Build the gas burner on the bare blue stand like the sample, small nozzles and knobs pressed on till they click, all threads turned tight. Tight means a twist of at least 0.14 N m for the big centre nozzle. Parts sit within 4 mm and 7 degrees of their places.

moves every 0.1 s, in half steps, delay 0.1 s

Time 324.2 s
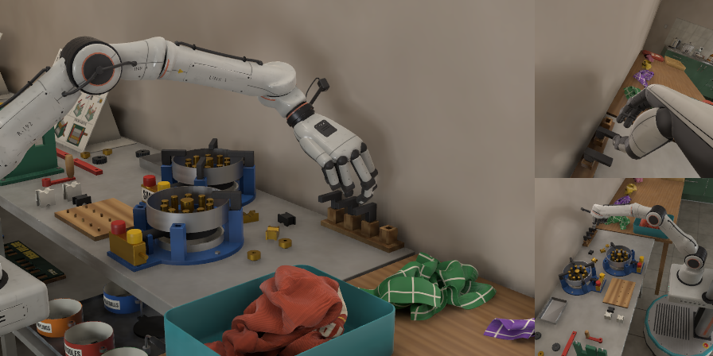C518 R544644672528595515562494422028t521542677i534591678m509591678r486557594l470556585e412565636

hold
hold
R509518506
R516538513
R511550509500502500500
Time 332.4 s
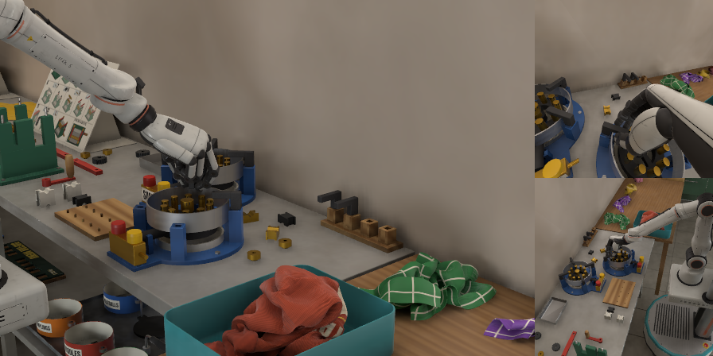C518 R453644695506593536599500485012t521548677i535581679m509583678r486561580l469559572e356531609

Rt500496500i500506500m500505500r500499501l500499501
R500498497t500493500i499510499m500507500r500499502l501498505
Rt501496500i499508499m500505500r500497509l500498504
Ri499504500r500498506l501498508
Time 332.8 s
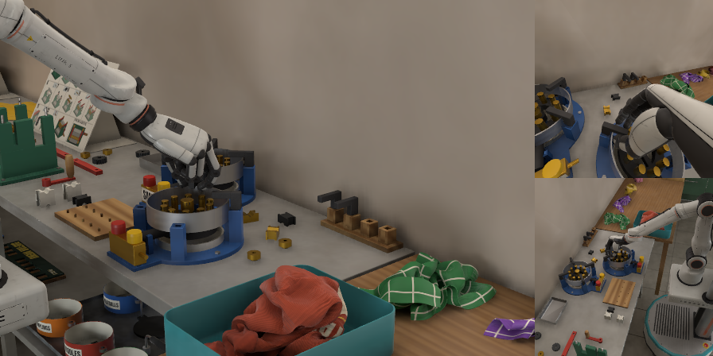C518 R453644695506593536599500485026t521542677i534590678m509589678r486559584l469557576e356531609

R500496500
R500476500i500499500r500500503l501499505
R503452498i500500499m500501500
R531446493500508500500r500500503l501500502
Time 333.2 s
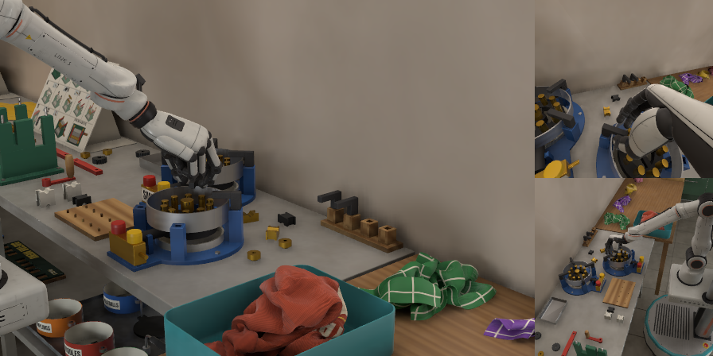C518 R453639695506593536599500484026t521542677i534590678m509590678r486558590l470555583e354530607

R565460488497518500500i500501500m500501500r500500503l500500502
R590484486497524500500r500500503
R602500485497528500500
R605508482498528497500r500499502
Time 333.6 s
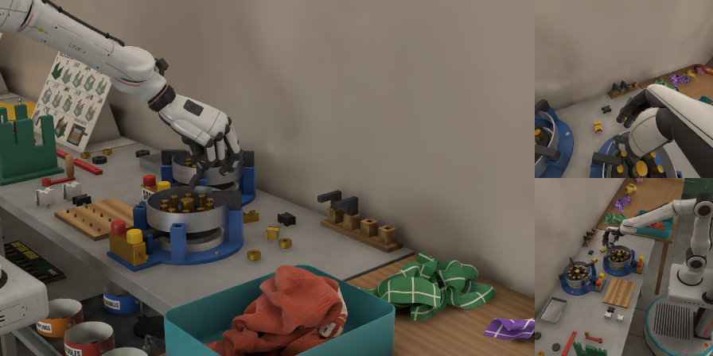C518 R471635692511594533595500469027t521542677i534591678m509591678r486558593l469555585e362532613

R606508484497528495500l501500500
R606508484497530495500
R608508483498530497500
R608510483498530497500
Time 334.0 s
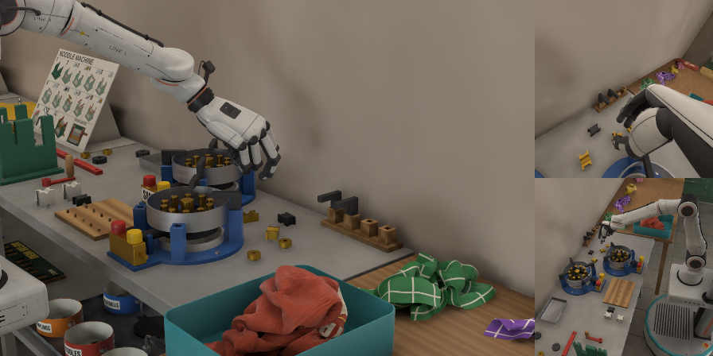C518 R494637689518594528586498450027t521542677i534591678m509591678r486557594l470555585e377537624

R608510483497528495500
R606510484495528496500
R606508484495530496500
R606508484497530495500
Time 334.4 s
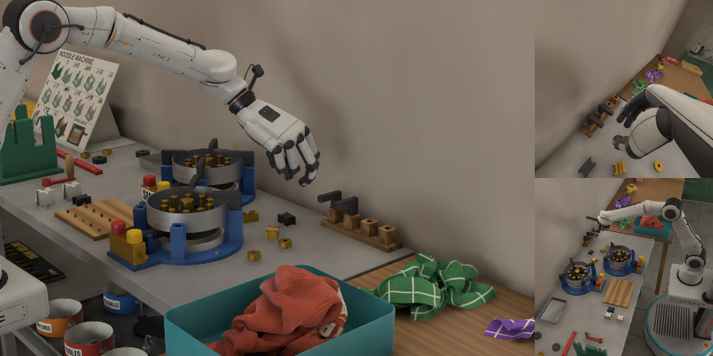C518 R518639685524595520574496433027t521542677i534591678m509591678r486557594l470555585e395549634

R600510486498526497500
R574516487498520497500
R540524491
R513516498499504496500
